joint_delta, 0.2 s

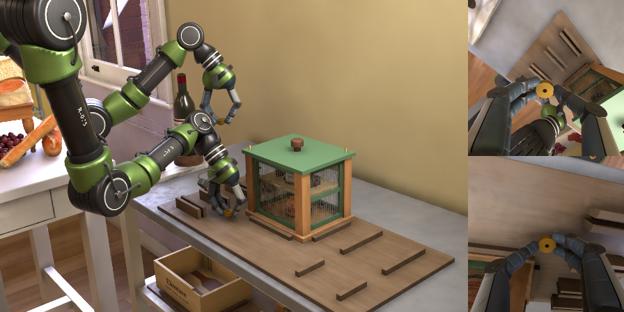R joints -22 6 97 -41 -98 -91, 515 -128 37, 10 3 -99, -30 95 0, 20, tips 0 -19 144, 12 18 146, -12 18 146. L joints -20 28 102 18 -94 159, 593 -1 245, -1 0 -100, 66 -75 -1, 19, tips 0 19 145, 12 -17 146, -12 -18 146. Torso joints 709. Base. Camera -236 -1290 688, 52 78 -34, 82 -57 -6

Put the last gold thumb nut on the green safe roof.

R498500577494453435485t500506498i500495498m500495499 L500500501500500500485t500493498i500506498m500507497 B500500500
